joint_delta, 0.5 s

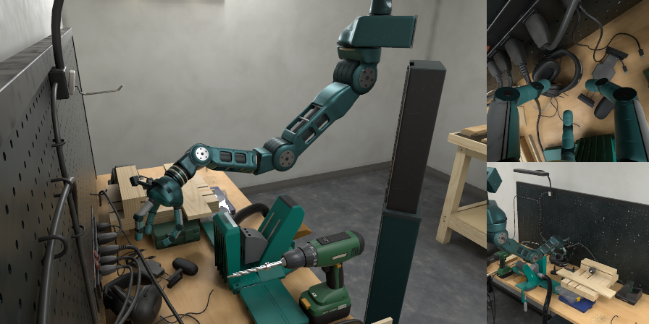R joints -47 44 61 35 -45 139, 494 543 1083, 19 43 -88, -20 -86 -46, 66, tips 0 -41 152, 35 20 153, -36 21 152. Torso joints 811. Camera -39 1188 1618, 36 -85 -38, -92 -39 0

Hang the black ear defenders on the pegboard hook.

R500501503499497502501t500500500i500500500m500500500 T477
